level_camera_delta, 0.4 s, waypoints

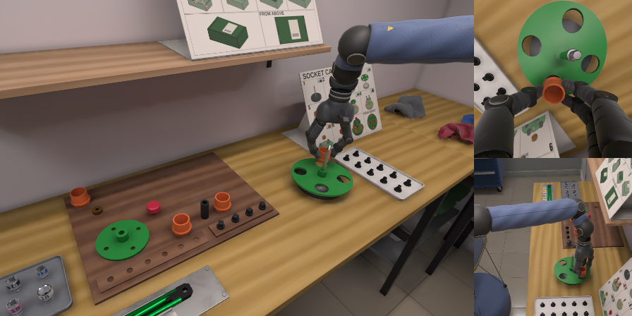R 311 487 797, 0 100 0, -100 0 2, 29, tips 0 -27 176, 15 25 178, -15 24 178. Base. Camera 574, 3 55 83, 100 -6 0

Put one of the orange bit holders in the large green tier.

R501522499500500500486t500510496i500493497m500491498 B499500500
